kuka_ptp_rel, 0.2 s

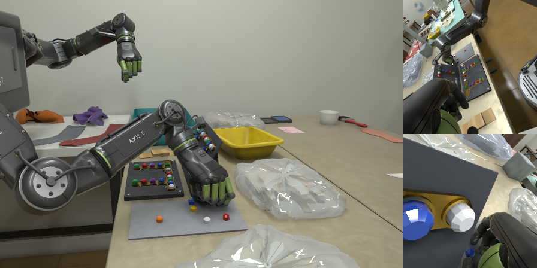R joints 36 10 -38 88 -7 -101 72, 548 -152 760, 0 0 -100, 73 -68 0, 11, tips 18 29 107, 18 65 107, 7 43 74, -9 40 66, -21 39 59. L joints 32 82 -12 111 121 -89 -51, 342 338 998, 0 0 -100, -17 99 0, 17, tips 17 -25 106, 17 -70 108, 6 -44 74, -10 -40 66, -21 -39 59. Torso joints 360. Base. Camera 420 -847 1098, 15 96 -23, 99 -15 0

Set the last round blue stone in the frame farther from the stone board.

R: GRIP(3.9)
R: SET_thumb({thumb_x -0.1, thumb_y 5.6, thumb_z -0.2})
R: SET_index({index_x 0.1, index_y -5.2, index_z 0.8})
L: GRIP(17.4)
